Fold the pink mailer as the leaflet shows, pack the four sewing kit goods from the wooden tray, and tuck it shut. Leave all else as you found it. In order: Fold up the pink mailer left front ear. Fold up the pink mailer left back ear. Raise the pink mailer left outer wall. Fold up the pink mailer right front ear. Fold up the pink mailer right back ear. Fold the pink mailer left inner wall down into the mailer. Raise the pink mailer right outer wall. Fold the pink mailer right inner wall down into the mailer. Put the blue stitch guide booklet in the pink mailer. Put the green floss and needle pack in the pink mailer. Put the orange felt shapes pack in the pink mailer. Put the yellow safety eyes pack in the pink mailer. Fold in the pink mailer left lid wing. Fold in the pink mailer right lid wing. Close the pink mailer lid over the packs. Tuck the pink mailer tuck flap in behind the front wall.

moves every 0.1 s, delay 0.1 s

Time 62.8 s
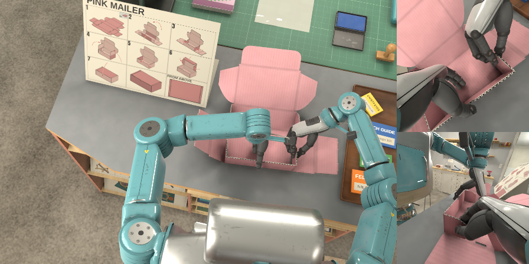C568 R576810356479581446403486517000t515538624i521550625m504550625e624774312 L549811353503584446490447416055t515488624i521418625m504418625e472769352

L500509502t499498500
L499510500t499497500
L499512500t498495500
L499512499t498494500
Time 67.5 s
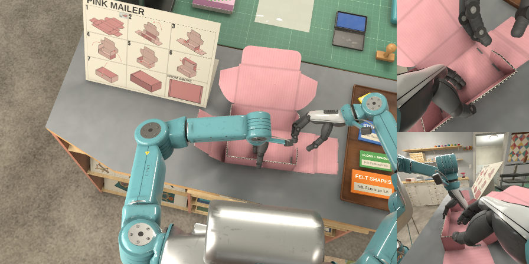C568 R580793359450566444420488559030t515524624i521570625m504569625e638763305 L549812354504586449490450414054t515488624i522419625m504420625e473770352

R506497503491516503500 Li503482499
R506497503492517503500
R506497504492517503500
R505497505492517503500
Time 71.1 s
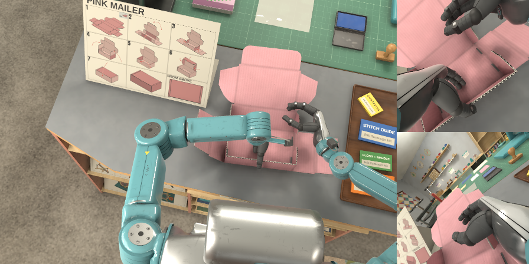C568 R572798383410511543544518588030t515524624i521570625m504569625e648768291 L549812354504586449490450414055t515488625i521418625m504418625e472770352

R499510487501497498500
R498502483503495497500
R498502480504493495500
R498504479505492495500
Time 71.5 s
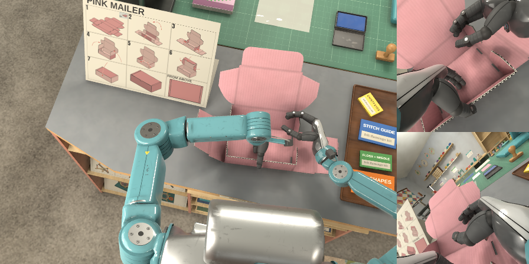C568 R571800377409513539540513591031t515524624i521570625m505571625e650770287 L549812354504586449490450414055t515488625i521418625m504418625e472770352

R499505479506491495500
R499507481505490495500m498498500 Lt498497499
R497508484504490496500m498497500e496530474
R498509486503491496500e489544468
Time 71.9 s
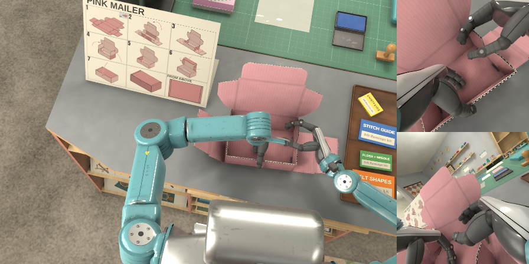C568 R570800367405518526527500596031t515524624i521570625m505571625e651777277 L549812354504586449490450414054t515487624i521418625m504418625e472770352

R502511487502492495500e483548466 Lt498498500i500485500m500481503
R504512490501494496500e483537473
R502509494499496499500m498498500e490520486
Re496508495
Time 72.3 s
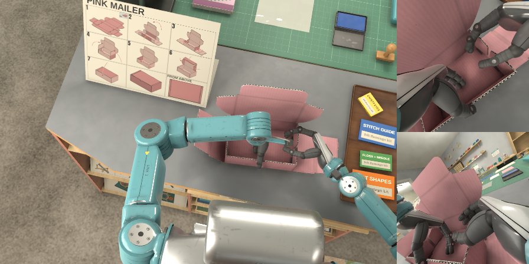C568 R571803362404523519518494598030t515524624i521570625m505568625e646790267 L549812354504586450490450414054t515488624i521419626m504418626e472770352

R500506501498499501500 Li501485499m501481502
Rm498500500
hold
Rm498501500 Lt499499500i501484498m501480501
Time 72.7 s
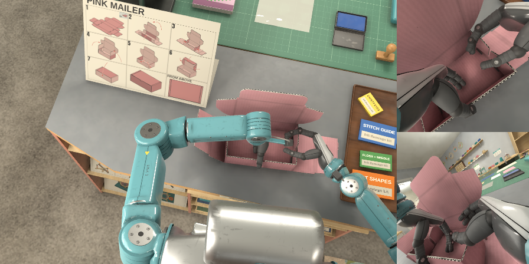C568 R571803362404523518517494598030t515524624i521570625m504568625e646791266 L549812354504586450490450414054t515488624i521419626m504419626e472770352

R499508501500500501500 Lt499500500i501483498m501479501
R498511500504500500500 Lm501478501
R498511500504500500500m499501500 Lt498500500i501483498
Lm501478501
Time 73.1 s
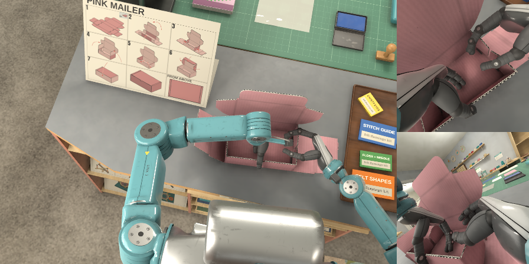C568 R570803362405523520518488598030t516524624i521570625m504569625e643794265 L549812354504586449490450414056t515489624i521418625m504418625e472770352

R499509502499499501500 L498512501t499500500m501478501
L498508501i501484499m501477501
Rt496499501 L499504501t499500500
L499501502
